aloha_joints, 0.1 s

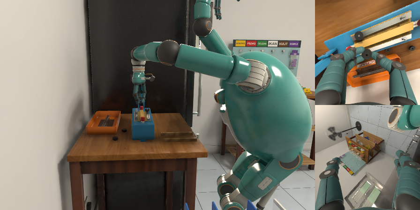R joints 160 -4 41 79 2 115 26, 120 -243 624, -49 -50 -71, 70 26 -66, 126, tips 0 -75 146, 12 74 147, -12 74 147. L joints 126 41 -86 76 -74 88 140, 566 38 138, 0 1 -100, 18 98 1, 14, tips 0 17 145, 12 -15 146, -12 -15 146. Torso joints 392. Base. Camera 307 1211 381, 13 -97 -21, -99 -14 1
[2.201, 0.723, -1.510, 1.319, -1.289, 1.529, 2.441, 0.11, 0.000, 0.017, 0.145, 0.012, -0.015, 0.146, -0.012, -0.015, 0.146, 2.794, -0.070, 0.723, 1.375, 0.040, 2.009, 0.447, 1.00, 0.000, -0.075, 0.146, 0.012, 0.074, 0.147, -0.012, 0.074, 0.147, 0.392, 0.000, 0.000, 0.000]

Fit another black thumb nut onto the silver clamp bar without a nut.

[2.213, 0.694, -1.533, 1.249, -1.278, 1.524, 2.712, 0.00, 0.000, 0.004, 0.140, 0.012, -0.004, 0.142, -0.012, -0.003, 0.142, 2.794, -0.070, 0.723, 1.374, 0.040, 2.009, 0.447, 1.00, 0.000, -0.075, 0.146, 0.012, 0.074, 0.147, -0.012, 0.074, 0.147, 0.392, 0.000, 0.000, 0.000]
